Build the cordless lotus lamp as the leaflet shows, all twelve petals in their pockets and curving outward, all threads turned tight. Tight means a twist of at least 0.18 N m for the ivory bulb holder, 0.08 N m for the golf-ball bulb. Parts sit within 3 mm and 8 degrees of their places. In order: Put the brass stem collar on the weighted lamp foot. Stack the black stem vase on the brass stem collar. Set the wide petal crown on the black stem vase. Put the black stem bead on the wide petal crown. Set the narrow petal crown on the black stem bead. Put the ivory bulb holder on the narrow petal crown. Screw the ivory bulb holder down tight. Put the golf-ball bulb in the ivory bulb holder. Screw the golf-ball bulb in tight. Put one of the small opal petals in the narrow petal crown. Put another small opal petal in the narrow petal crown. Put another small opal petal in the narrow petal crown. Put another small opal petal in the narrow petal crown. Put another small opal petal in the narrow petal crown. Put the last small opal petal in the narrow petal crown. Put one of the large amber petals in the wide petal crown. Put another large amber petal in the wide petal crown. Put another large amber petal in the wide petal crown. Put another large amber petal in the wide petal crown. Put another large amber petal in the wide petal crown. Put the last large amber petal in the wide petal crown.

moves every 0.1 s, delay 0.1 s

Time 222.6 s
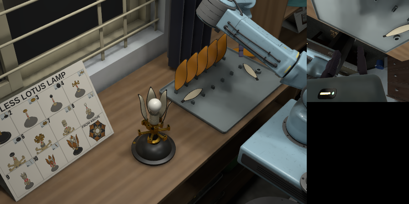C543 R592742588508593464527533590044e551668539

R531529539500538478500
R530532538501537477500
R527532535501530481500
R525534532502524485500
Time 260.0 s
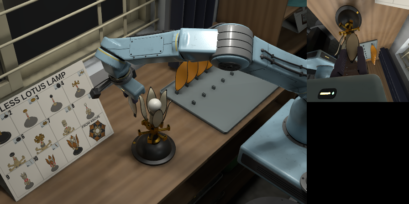C543 R485718492517596522430496571027e549645457

R525515504
R518513509
R510507507
R505504504
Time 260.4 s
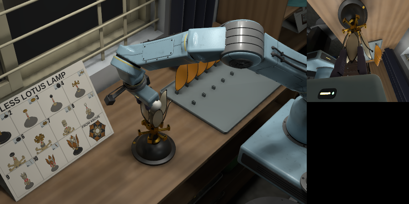C543 R494724492516596521430496571027e554640453

hold
hold
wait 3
R499502500
R499504500
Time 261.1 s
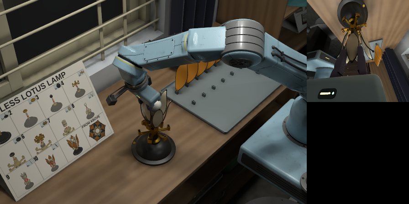C543 R495725493517596521430497571027e554640453

R500504500
R501503500
R500504500
R500504500
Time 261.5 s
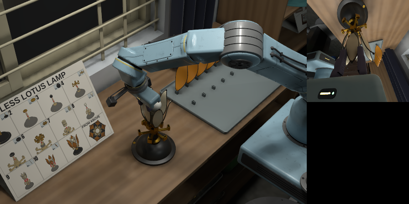C543 R495726493517596521430497571027e554641453

R500504500
R500505500
R500505500
R500505500
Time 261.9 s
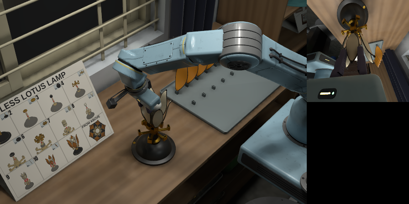C543 R495728493517596521430496571027e553642453

R500505500
R500504500
R500502500
hold
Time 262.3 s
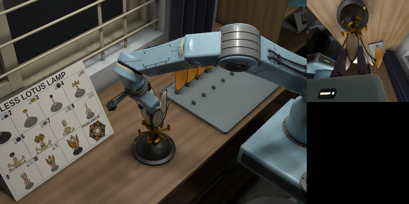C543 R495730493517596521430497571027e552643453

hold
hold
R500500501500500500510
R499500501500500500505
hold
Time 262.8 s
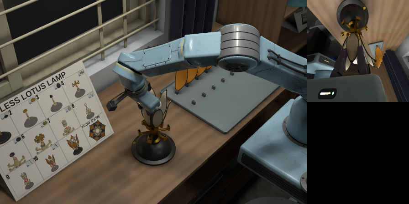C543 R495730493517596521430497572029e552643453

hold
hold
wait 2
R499492499
R498484498
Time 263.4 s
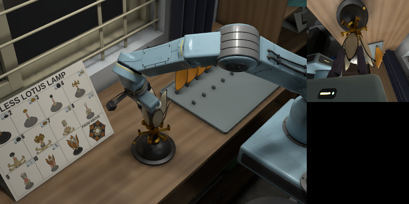C543 R495730493517596521430497572032e552643453

R499476499
R502473504500502501536
R512477518499508504500
R522486532499515506500
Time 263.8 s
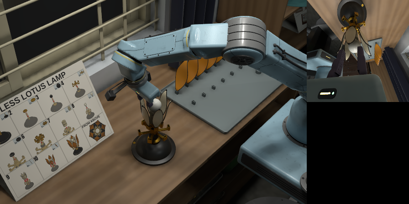C543 R495720494516597520432496573032e555638454

R529492544498527509500
R532497548497537512500
R533500551495543512500
R534502551494544511500
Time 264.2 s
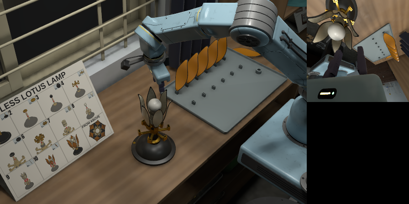C543 R508717514508599511472492596046e560630461

R534504551493544510500
R533505549491543509500e497498531
R533507549490543507500
R534509550489544505500
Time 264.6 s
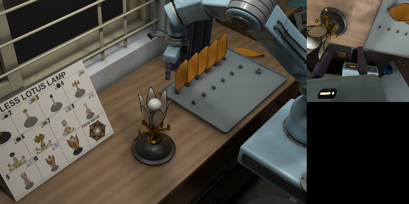C543 R523719536496600497540505592068e560627474

R533510549487542504500
R533512549486542503500
R532513549485542501500
R532514548484542500500
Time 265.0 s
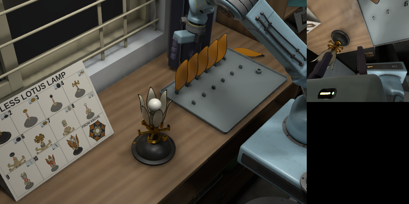C543 R537724558484597483586522545068e556631494

R532516548482541498500
R533517548481541497500
R532519548480540495500
R532521547479539494500
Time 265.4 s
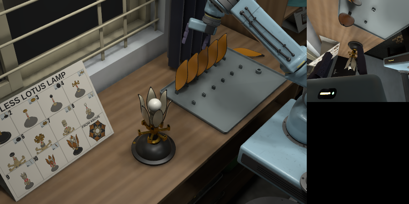C543 R551731580472591470595522478068e555642520

R530524544481533494500
R527525540484526495500
R519524529490516497500
R513523519495508498500
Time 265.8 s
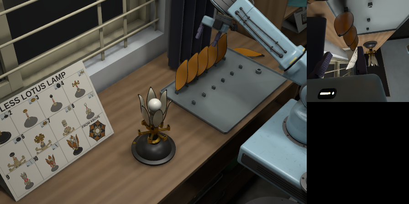C543 R564741598464585461575502434068e561659546

R506519509
R502515503
R500507500
hold
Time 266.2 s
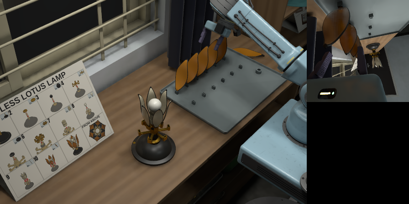C543 R566749602463584460573499431068e563667553

hold
hold
hold
R498506497
R495512494
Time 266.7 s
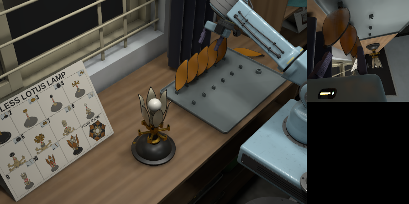C543 R566749602463584460573500431068e563668553

R492517491501500499500
R492520490
R492519491
R494514494
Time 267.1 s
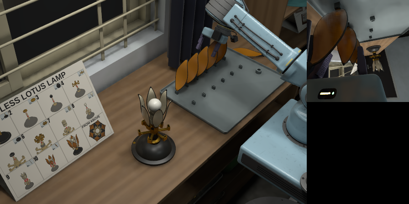C543 R563756598464585461573500431068e559672551

R497509496
R497506497500500500493
R498503499
R498501500500500500460
